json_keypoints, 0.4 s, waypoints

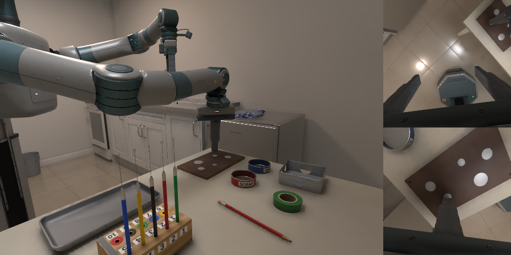R 749 -172 887, 1 14 -99, -100 9 0, 0. L 618 53 1131, 0 0 -100, 0 -100 0, 128. Camera 539 -898 1142, 17 96 -22, 98 -18 -3
{"right": {"points": [747.6, -188.2, 1006.1, 758.9, -172.8, 887.2, 739.0, -170.9, 887.2]}, "left": {"points": [618.7, 53.2, 1251.3, 618.4, -20.7, 1131.2, 618.4, 127.3, 1131.4]}}

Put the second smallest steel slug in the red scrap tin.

{"right": {"points": [747.0, -186.9, 989.4, 758.4, -171.6, 870.5, 738.5, -169.7, 870.5]}, "left": {"points": [618.3, 53.1, 1251.4, 618.2, -20.7, 1131.3, 618.2, 127.3, 1131.5]}}
